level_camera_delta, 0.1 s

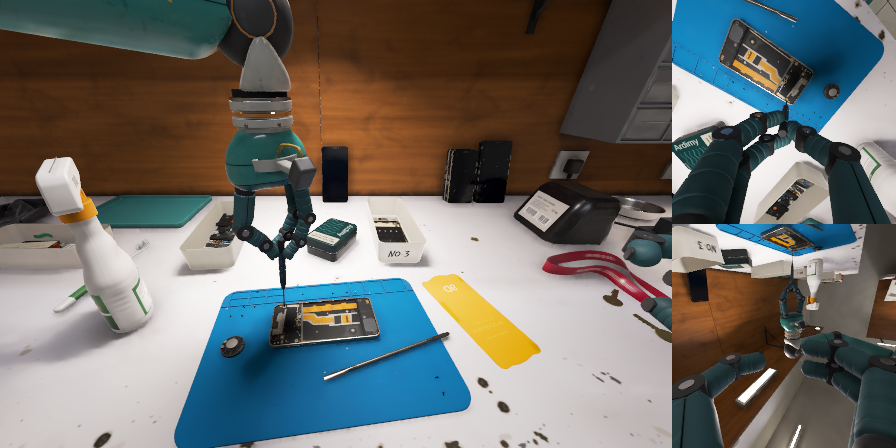R 220 115 142, -87 0 49, -49 1 -87, 33, tips 0 -26 130, 12 25 131, -12 24 131. L -75 183 276, -1 100 0, -81 0 -58, 0, tips 0 9 145, 12 -7 147, -12 2 144. Base. Head -1 29. Camera 1047, 0 48 88, 100 0 0

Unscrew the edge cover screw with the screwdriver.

R500500500500500500501t500500500i500500500m500500500 L500499500t500489495i500518491m500504498 B500500500 E500499
